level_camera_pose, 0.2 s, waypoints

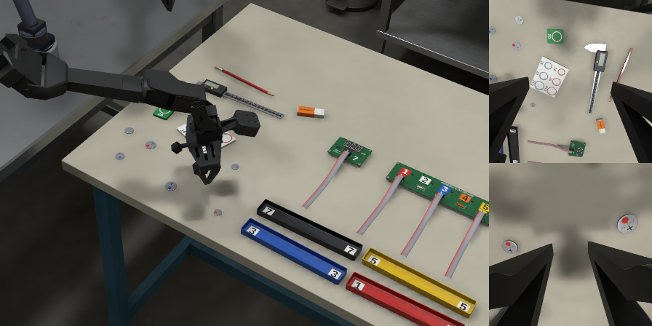R -29 1164 1171, 11 99 3, -20 0 98, 28. L -98 932 1451, 0 100 -4, 47 3 88, 66. Camera 2010, 3 69 72, 100 -4 0
R493791543511599503480500598028 L476733613500600496547503588066

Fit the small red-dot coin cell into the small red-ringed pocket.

R494791542510599502481499598028
